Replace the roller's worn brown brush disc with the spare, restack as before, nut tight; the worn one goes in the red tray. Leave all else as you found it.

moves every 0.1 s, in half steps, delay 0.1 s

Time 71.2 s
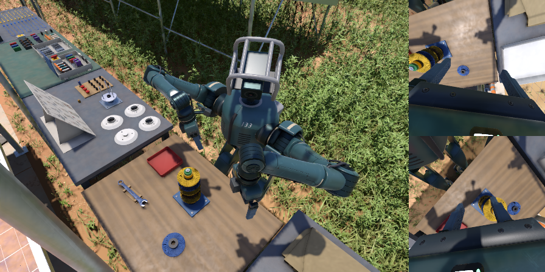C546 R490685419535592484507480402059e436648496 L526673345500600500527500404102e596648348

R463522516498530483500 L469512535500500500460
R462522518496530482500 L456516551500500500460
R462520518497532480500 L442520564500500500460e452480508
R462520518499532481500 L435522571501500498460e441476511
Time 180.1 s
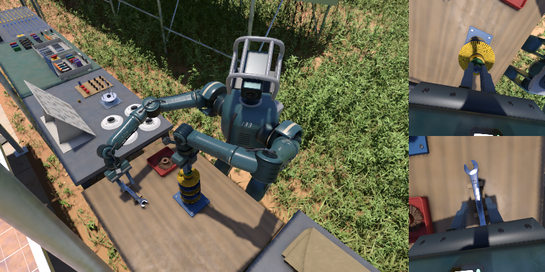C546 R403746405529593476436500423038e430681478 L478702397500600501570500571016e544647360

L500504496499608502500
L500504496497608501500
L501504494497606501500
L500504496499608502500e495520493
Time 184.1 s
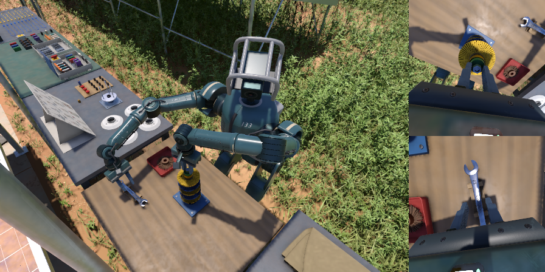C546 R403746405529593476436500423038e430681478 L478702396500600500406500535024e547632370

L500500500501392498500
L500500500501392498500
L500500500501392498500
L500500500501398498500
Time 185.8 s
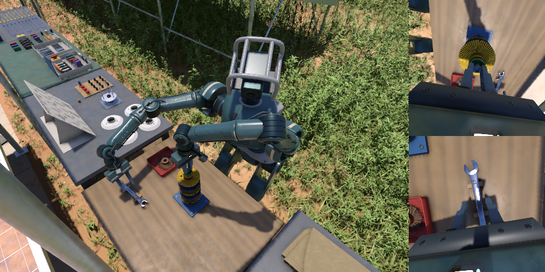C546 R403746405529593476436500423038e430681478 L478702396500600500423501436016e548625379

L500500500499608502500
L500500500499610502500
L500500500499612502500
L500500500501610503500
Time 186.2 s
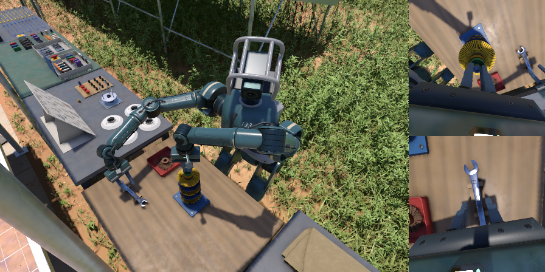C546 R403746405529593476436500423038e430681478 L478703396501600500401501511016e547630372

L500500500501610503500e498526474
L500500500501612503500
L500500500499612502500
L500500500499610502500
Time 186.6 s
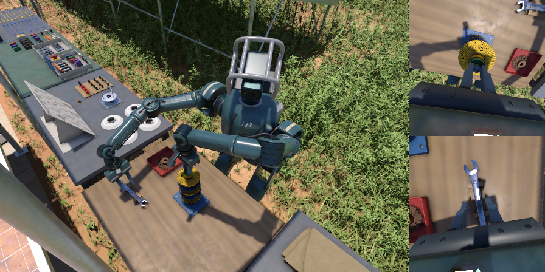C546 R403746405529593476436500423038e430681478 L478703396501600500449500586016e546638365

L500500500501610503500
L500500500501612503500e496526482
L500500500501610503500
L500500500501612503500
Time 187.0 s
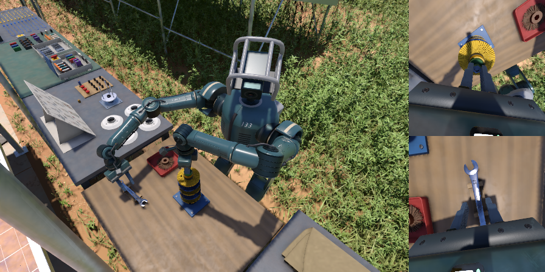C546 R403746405529593476436500423038e430681478 L478703396501600500528500596016e544644361

L500500500501612503500
L500500500499610502500e494522490
L500500500499610502500
L500500500499612502500
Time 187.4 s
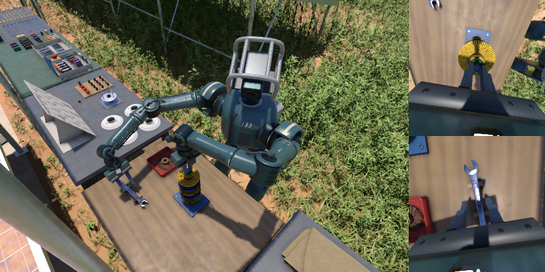C546 R403746405529593476436500423038e430681478 L478703396500600500589500545016e543650358

L500500500499612502500
L500500500499612502500e497518494
L500500500499612502500
L500500500499612502500
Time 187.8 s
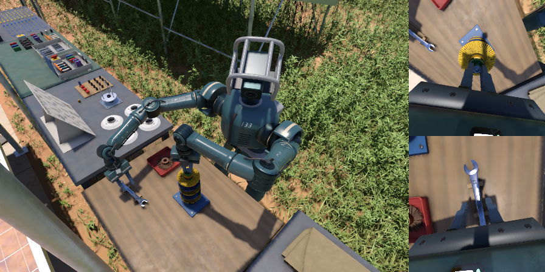C546 R403746405529593476436500423038e430681478 L478703396500600500594500465016e541655357

L503500499501612503500
L503500499501610503500e496516495
L503500499499612502500
L503500499499612502500
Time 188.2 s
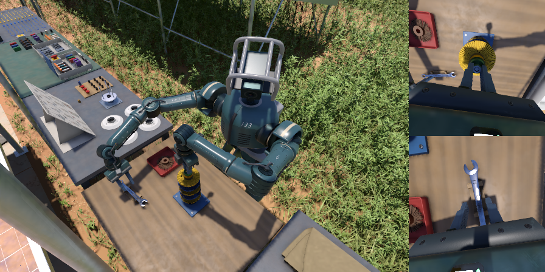C546 R403746405529593476436500423038e430681478 L478703397500600501547501412016e541658356

L501500498500612500500
L501500498498604499510
L501500498499566502508
L502500501500524500500
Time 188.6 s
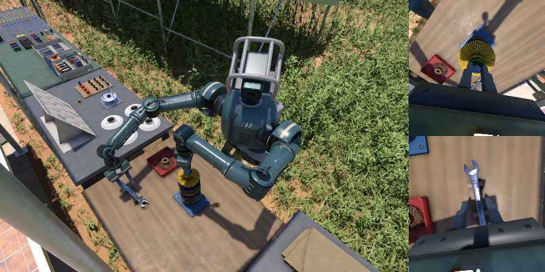C546 R403746405529593476436500423038e430681478 L478703396500600500473500404024e539663355

hold
L500500500500492500500
L500500500500454500500e506484501
L500500500501414498500
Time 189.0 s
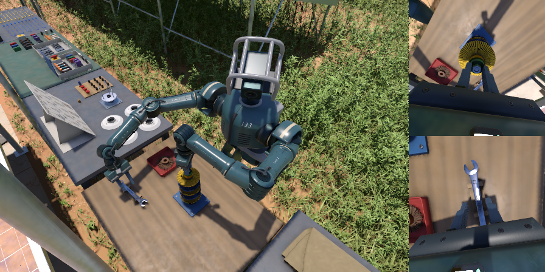C546 R403746405529593476436500423038e430681478 L478703396500600501475501403024e539663355

L499498502501396498500
L500500500501392498500
L500500500501390498500
L500500500501390498500
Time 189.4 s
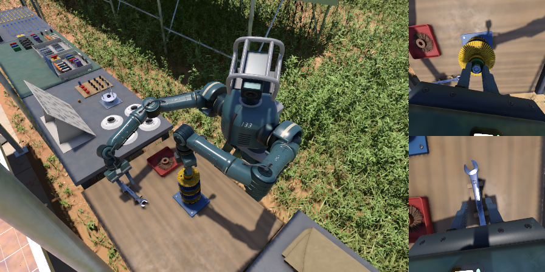C546 R403746405529593476436500423038e430681478 L478703396500600501557500418024e541659356

L500500500500392500500e506476506
L500500500500392500500
L500500500501390498500
L500500500501392498500
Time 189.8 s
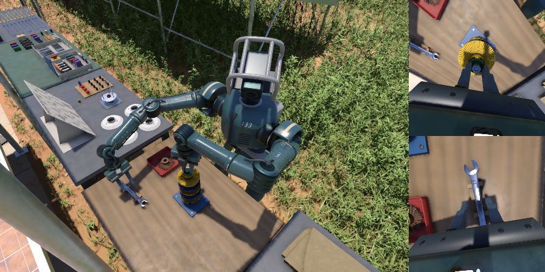C546 R403746405529593476436500423038e430681478 L478703396500600500597500474024e542655357

L500500500501390498500e507474508
L499500502501392498500
L500500500501392498500
L500500500501392498500
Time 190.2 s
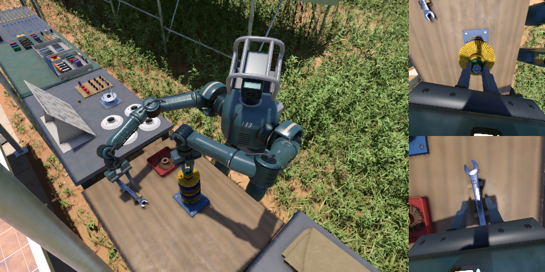C546 R403746405529593476436500423038e430681478 L478703396501600501580499560024e543649359

L500500500500392500500
L500500500500390500500e507470516
L500500500501390498500
L500498500501392498500
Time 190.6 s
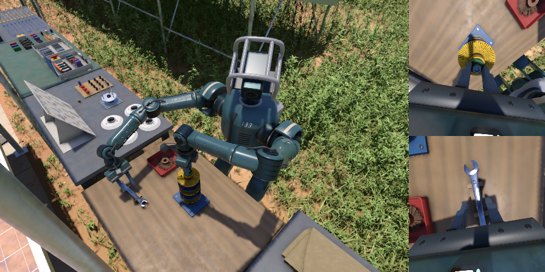C546 R403746405529593476436500423038e430681478 L478703396500600500512499599024e545644361

L500498500501390498500
L500500500501390498500
L500500500501392498500e507468524
L500500500501392498500
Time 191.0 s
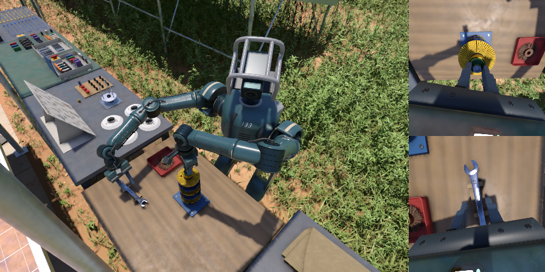C546 R403746405529593476436500423038e430681478 L478703396500600501437500577024e546638365

L500500500501390498500
L500500500501392498500
L499500502499392497500
L499500502499398497500
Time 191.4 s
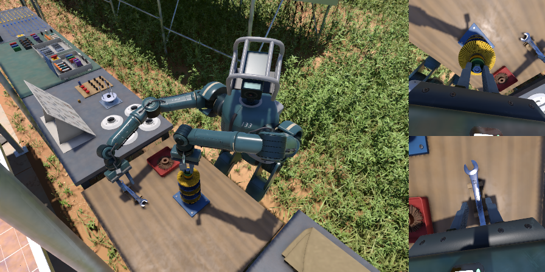C546 R403746405529593476436500423038e430681478 L478703396500600501402500518024e547633369

L500500500500434500500
hold
hold
L500500500500500500486
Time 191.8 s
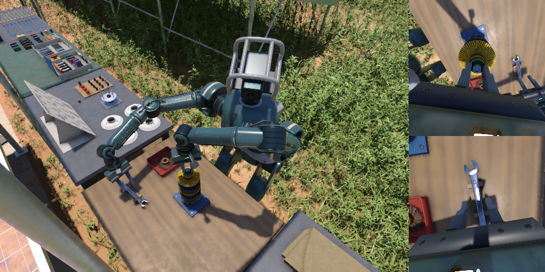C546 R403746405529593476436500423038e430681478 L478703396500600500402500479024e548629373

hold
hold
hold
hold
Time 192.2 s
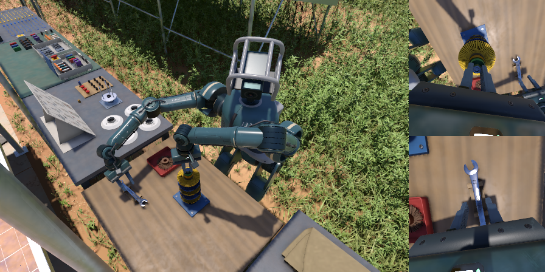C546 R403746405529593476436500423038e430681478 L478703396500600500402500479017e548629373

L500500500500502500493
hold
L500500500500500500500
hold
L500500500500506500500
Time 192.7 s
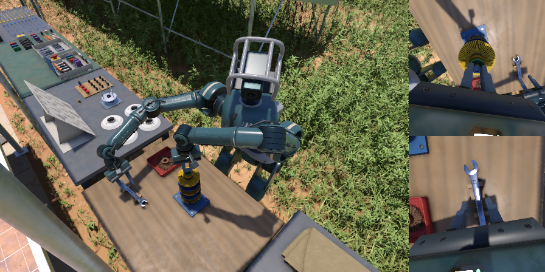C546 R403746405529593476436500423038e430681478 L478703396500600500402500479016e548629373

L500500500500544500500
L500500500500586500500
L500500500499606502500e496524475
L500500500499608502500
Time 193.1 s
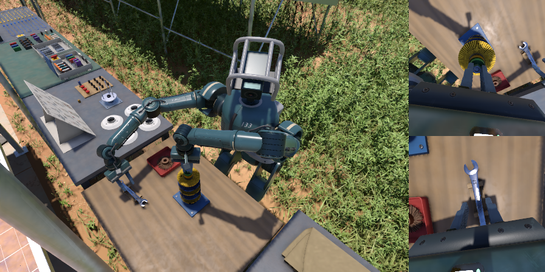C546 R403746405529593476436500423038e430681478 L478703396501600500402501521016e547632370

L502500501499608502500
L502500501501610503500
L502500501501610503500
L502500501499608502500e495526481
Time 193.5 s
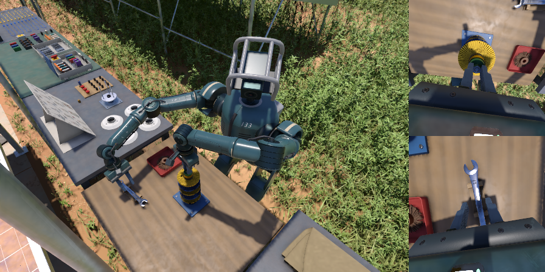C546 R403746405529593476436500423038e430681478 L478703396500600500456500590016e546640364

L502500501500608500500
L502500501500610500500
L502500501500610500500e495524488
L503500499499608502500
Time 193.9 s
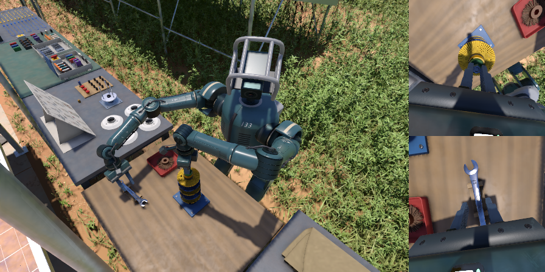C546 R403746405529593476436500423038e430681478 L478703396500600500525500597016e544644361

L503500499499608502500
L503500499499608502500
L501500498500608500500e494522490
L501500498500610500500
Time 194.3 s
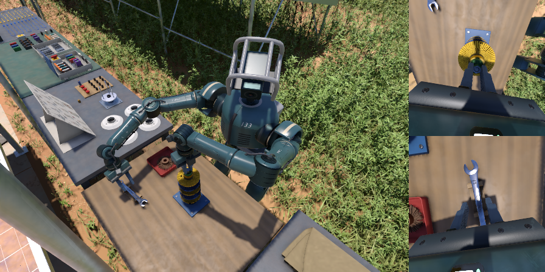C546 R403746405529593476436500423038e430681478 L478703397500600500592500540016e543651358

L501500498499608502500
L501500498499608502500
L501500498499608502500e496516495
L501500498499610502500
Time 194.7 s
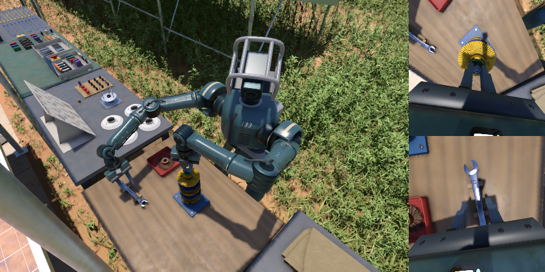C546 R403746405529593476436500423038e430681478 L478703397501600500593500462016e541656357

L501500498499610502500
L501500498499610502500
L501500498499608502500
L501500498499610502500e497514496
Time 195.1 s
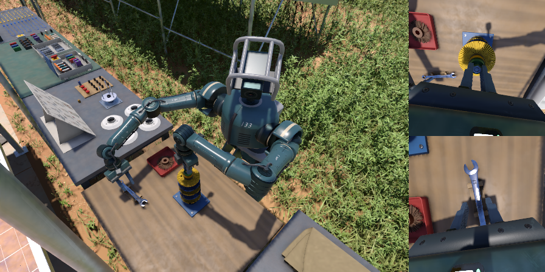C546 R403746405529593476436500423038e430681478 L478703397500600500537500407016e540660356

L501500498499610502500
L501500498499602502510
L501498498500564500508
L501498498500524500500
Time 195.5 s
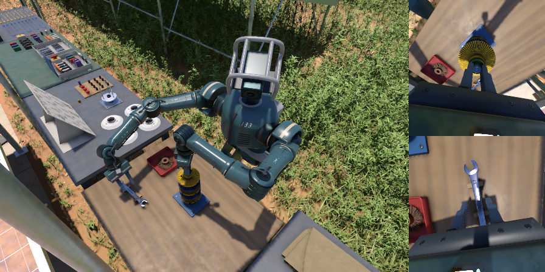C546 R403746405529593476436500423038e430681478 L478703396500600500473500404022e539663355

hold
L499502502500492500500
L500502500500454500500
L500500500500414500500
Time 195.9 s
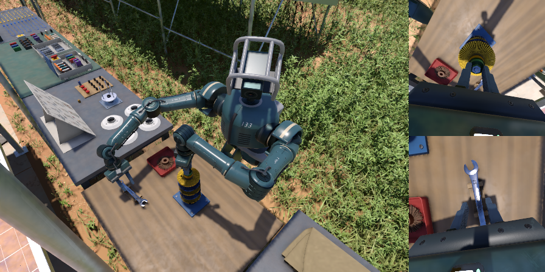C546 R403746405529593476436500423038e430681478 L478703396500600500475500403024e539663355

L500500500501396498500e507478504
L499500502501392498500
L500500500501390498500
L502498501501392498500
